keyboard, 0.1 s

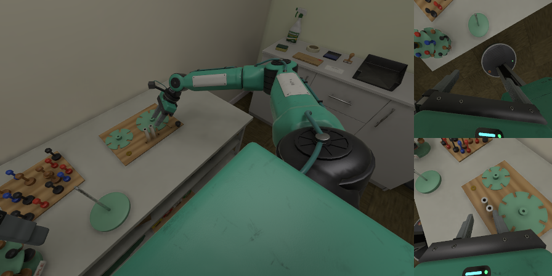R -232 548 553, -60 77 -24, -38 0 92, 45. L -287 257 32, 0 100 0, 99 0 14, 110. Base. Camera 687, 0 78 63, 100 0 0

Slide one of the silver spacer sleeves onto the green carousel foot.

R> a1 f6 w2 e1
